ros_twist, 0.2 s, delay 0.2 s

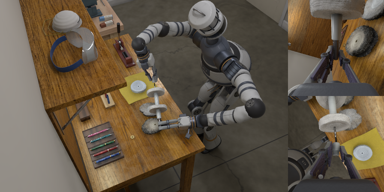R 452 33 986, -23 16 -96, 82 -49 -28, 22. L 515 274 867, 95 -32 -5, -16 -33 -93, 14. Camera 867 1054 2057, -22 -63 -74, -92 39 -6

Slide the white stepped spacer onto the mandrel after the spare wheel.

right_twist: {linear: {x: 0.003, y: 0.005, z: -0.007}, angular: {x: 0.00, y: 0.00, z: 0.00}}
right_gripper: {position: 0.000}
left_twist: {linear: {x: 0.000, y: 0.000, z: 0.000}, angular: {x: 0.00, y: 0.00, z: 0.00}}
left_gripper: {position: 0.000}
